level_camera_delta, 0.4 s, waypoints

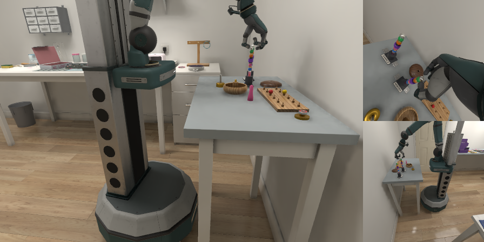R 300 79 938, -16 98 -8, 98 17 11, 14, tips 17 27 107, 17 67 108, 6 44 74. Base. Camera 1033, -1 39 92, 100 3 0

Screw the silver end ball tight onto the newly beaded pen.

R502499501476448500499t500500500i500500500m500500500 B500500500
